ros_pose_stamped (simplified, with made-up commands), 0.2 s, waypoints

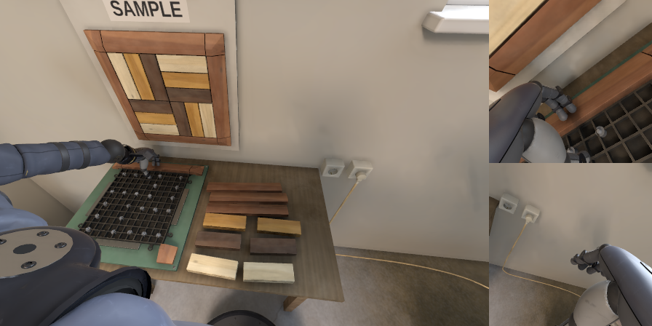R 378 -364 385, 0 0 -100, 100 0 0, 96, tips 15 -12 123, 21 106 124, 4 106 125, -13 107 122, -28 104 102. L 456 591 48, -1 -1 -100, -95 -31 1, 53, tips 15 -12 124, 24 -82 125, 6 -77 122, -10 -41 66, -22 -39 59. Base. Head 24 47. Camera 119 28 656, 63 28 -73, 41 -91 0
right_pose: {position: {x: 0.3777, y: -0.3642, z: 0.3847}, orientation: {x: -0.707, y: -0.707, z: -0.002, w: 0.000}}
right_gripper: {position: 0.0960}
right_thumb: {thumb_x: 0.0149, thumb_y: -0.0120, thumb_z: 0.1231}
right_index: {index_x: 0.0211, index_y: 0.1056, index_z: 0.1242}
right_middle: {middle_x: 0.0039, middle_y: 0.1063, middle_z: 0.1253}
right_ring: {ring_x: -0.0125, ring_y: 0.1067, ring_z: 0.1216}
right_little: {little_x: -0.0281, little_y: 0.1044, little_z: 0.1022}
left_pose: {position: {x: 0.4561, y: 0.5914, z: 0.0480}, orientation: {x: 0.809, y: -0.588, z: -0.002, w: 0.005}}
left_gripper: {position: 0.0525}
left_thumb: {thumb_x: 0.0152, thumb_y: -0.0120, thumb_z: 0.1241}
left_index: {index_x: 0.0239, index_y: -0.0816, index_z: 0.1247}
left_middle: {middle_x: 0.0058, middle_y: -0.0773, middle_z: 0.1223}
left_ring: {ring_x: -0.0097, ring_y: -0.0405, ring_z: 0.0661}
left_little: {little_x: -0.0216, little_y: -0.0394, little_z: 0.0592}
base: {forward: 0.0000, left: 0.0000, turn_left: 0.000}
head: {pan: 0.419, tilt: 0.820}

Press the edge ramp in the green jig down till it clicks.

right_pose: {position: {x: 0.3812, y: -0.3603, z: 0.3854}, orientation: {x: -0.707, y: -0.707, z: 0.000, w: 0.000}}
left_pose: {position: {x: 0.4498, y: 0.5907, z: 0.0300}, orientation: {x: 0.808, y: -0.588, z: -0.017, w: 0.025}}
left_gripper: {position: 0.0570}
left_thumb: {thumb_x: 0.0152, thumb_y: -0.0112, thumb_z: 0.1241}
left_index: {index_x: 0.0232, index_y: -0.0830, index_z: 0.1252}
left_middle: {middle_x: 0.0068, middle_y: -0.0859, middle_z: 0.1268}
left_ring: {ring_x: -0.0097, ring_y: -0.0405, ring_z: 0.0658}
left_little: {little_x: -0.0213, little_y: -0.0394, little_z: 0.0589}
